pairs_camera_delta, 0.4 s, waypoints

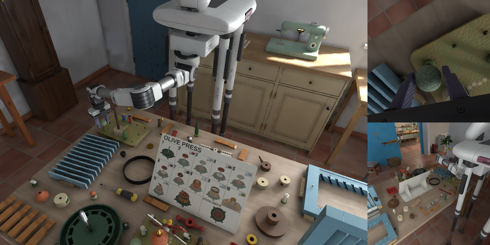R -469 4 1379, -3 77 64, 66 -47 59, 47. Base. Camera 972, 2 -77 -64

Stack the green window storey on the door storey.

position x=+0 y=-26 z=-29 rotation rx=+0.1 ry=+0.5 rz=-0.2 grip=+22 | base forward=+0 left=+0 turn_left=+0.0
